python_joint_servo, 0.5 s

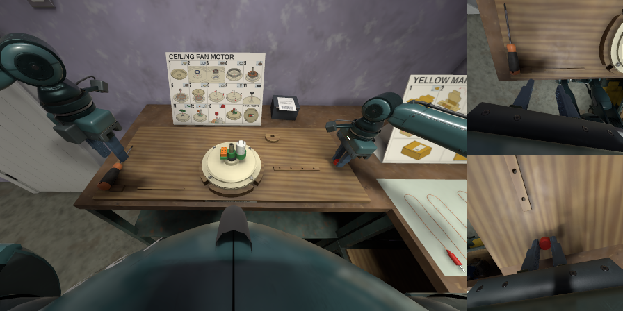R joints 75 66 -81 97 83 -86 -58, 458 -367 46, 1 1 -100, 100 -2 1, 22. L joints 130 68 -121 121 105 -88 33, 372 301 175, 0 0 -100, -26 -96 0, 44. Torso joints 387. Base. Head 0 48. Camera 108 0 463, 67 0 -74, 0 -100 0
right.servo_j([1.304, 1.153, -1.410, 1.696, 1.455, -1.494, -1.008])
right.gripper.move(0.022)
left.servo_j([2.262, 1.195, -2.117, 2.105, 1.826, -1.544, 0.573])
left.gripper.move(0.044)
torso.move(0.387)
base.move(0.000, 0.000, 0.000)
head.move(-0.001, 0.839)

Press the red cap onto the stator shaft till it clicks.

right.servo_j([1.431, 0.994, -1.412, 1.815, 1.507, -1.622, -0.733])
right.gripper.move(0.000)
left.servo_j([2.263, 1.194, -2.116, 2.104, 1.829, -1.546, 0.572])
torso.move(0.386)
head.move(-0.002, 0.837)
